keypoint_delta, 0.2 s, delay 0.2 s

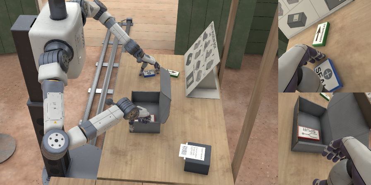R -8 1181 1117, 0 100 -1, 53 1 85, 55, tips 15 11 124, 21 82 126, 4 82 125, -13 82 122, -27 84 109. L 66 1318 1685, -1 100 0, -97 -1 -24, 96, tips 15 9 124, 21 -100 126, 4 -103 126, -13 -103 122, -28 -100 104. Base. Camera 2134, 0 66 75, 100 0 0

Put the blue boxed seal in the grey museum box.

R500500500503500504498500496t500500500i500501500m500500500r500500500l500500500 L500500500510500503490500498t500494500i500501499m500504499r500504500l500518505 B500500500
